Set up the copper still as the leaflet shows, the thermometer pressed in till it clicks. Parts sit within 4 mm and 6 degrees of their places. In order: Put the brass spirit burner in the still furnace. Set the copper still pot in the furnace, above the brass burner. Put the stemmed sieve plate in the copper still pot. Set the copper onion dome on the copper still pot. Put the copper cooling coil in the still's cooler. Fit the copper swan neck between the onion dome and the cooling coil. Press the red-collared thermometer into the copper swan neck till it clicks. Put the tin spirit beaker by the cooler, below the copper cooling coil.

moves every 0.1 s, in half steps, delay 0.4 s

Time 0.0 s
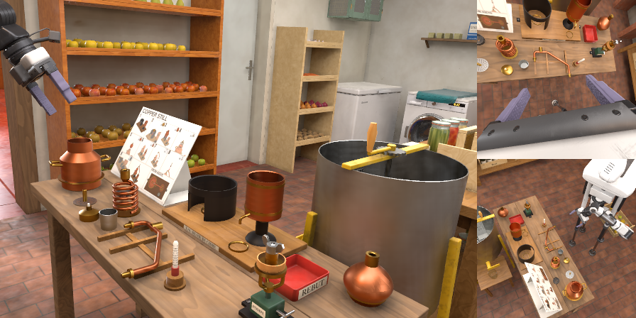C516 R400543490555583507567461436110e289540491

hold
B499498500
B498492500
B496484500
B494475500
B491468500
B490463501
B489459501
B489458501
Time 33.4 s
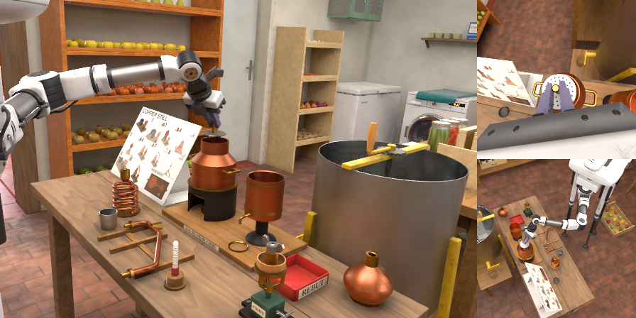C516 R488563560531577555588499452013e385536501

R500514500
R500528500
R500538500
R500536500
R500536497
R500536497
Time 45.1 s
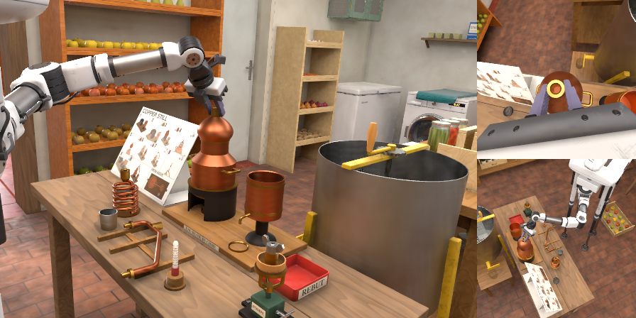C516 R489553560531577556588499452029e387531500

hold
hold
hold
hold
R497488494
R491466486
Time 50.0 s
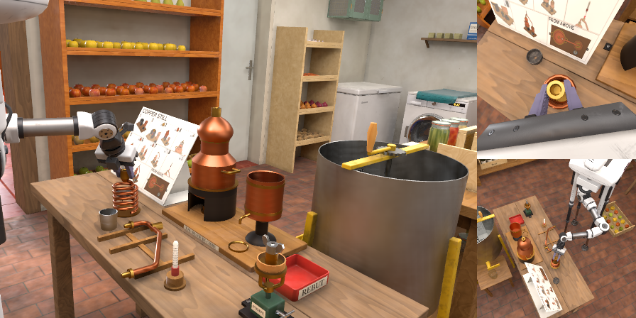C516 R418607560510581557599499484029e334560481

R518452487500502500500
R541430473500508500500
R559424457500512500500
R576422451501514499500
R579426451501514499500
R583432453500516500500
R584434451500518500500
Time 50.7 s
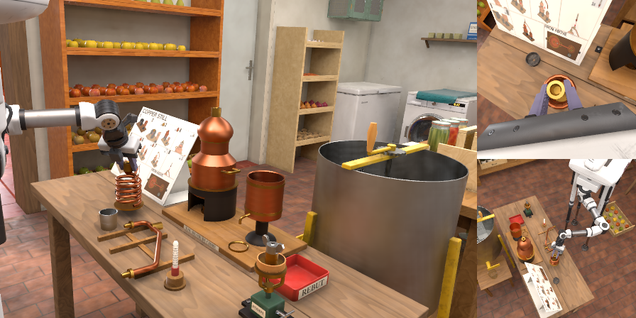C516 R423598556511582557598499481029e335556482

R589436452500520500500
R589436455503520500500
R590438457503520500500
R593440457500520500500
R594442458500520500500
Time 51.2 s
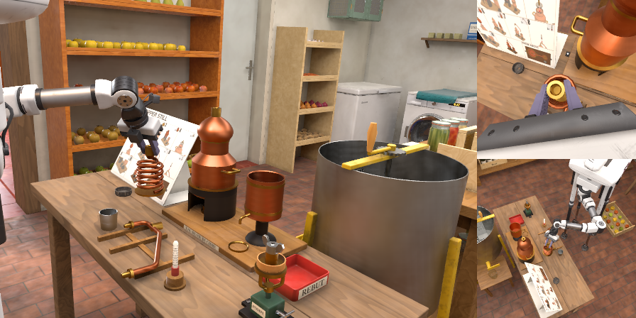C516 R444581543519582554595499468029e344547489

R597444461500520500500
R599448462501522499500
R600448464501522499500
R600450464501520499500
R603452466500518500500
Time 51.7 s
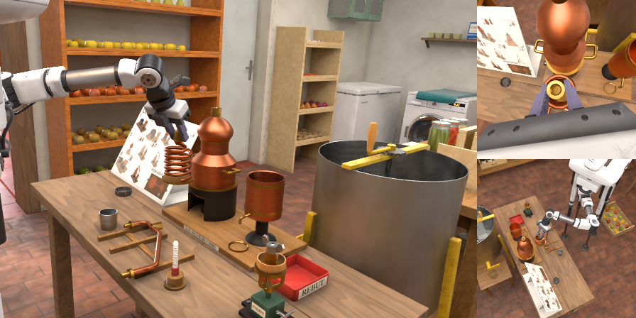C516 R469565532529582550587500451029e363536496

R606456466500520500500
R607460471501518499500
R609466472501518499500
R609472475501516499500
R604484479500514500500
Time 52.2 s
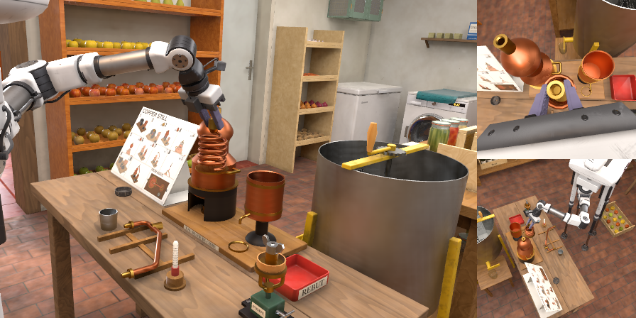C516 R492555523536582545578500438029e380530499

R596498485500512500500
R571514491500510500500
R544520495501506499500
R517516500
hold
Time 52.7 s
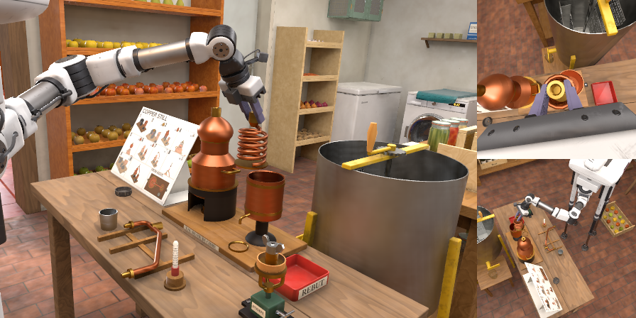C516 R519548517542582539569500427029e404526498

hold
hold
hold
R500512500
R500526500
R499540499
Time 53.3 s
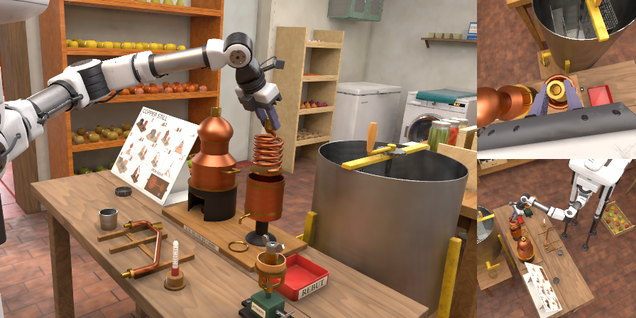C516 R527552516544581538566500425029e413527496

R497544500
R499554499
R500560500
R500566500
R499564499
R499560499
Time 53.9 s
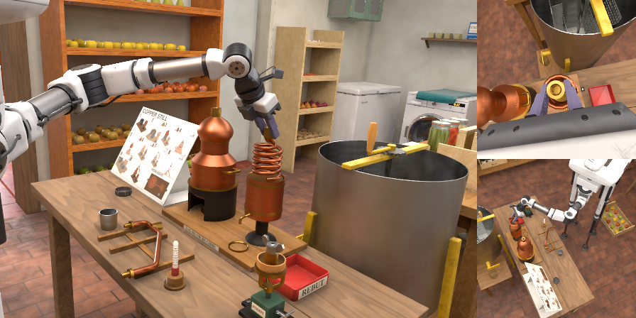C516 R527559516544581538566500425029e412531497

R499554499
R499544499
R499532499
R500516500
hold
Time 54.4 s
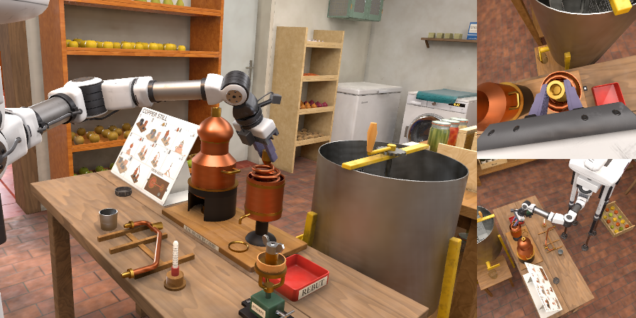C516 R527575516544581538566500425029e411538499

R499502499
hold
hold
R500504500499500501526
hold
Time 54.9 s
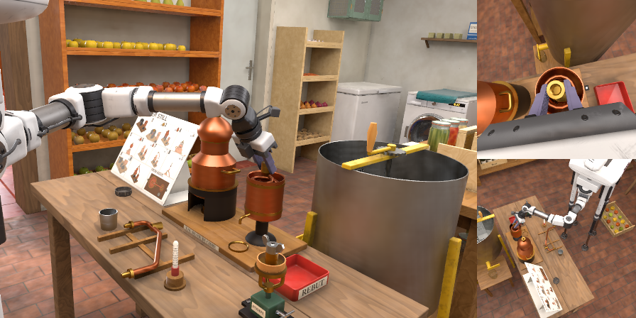C516 R527582516544581538566500425029e411542499

hold
hold
hold
hold
R497488497
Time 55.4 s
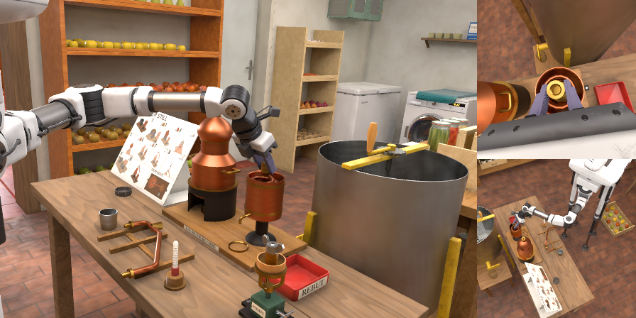C516 R527582516544581538566500425029e411542499

R489468492
R469456483499496501480
R439464477493486504500
R418492475487476510500
R411526480483470514500
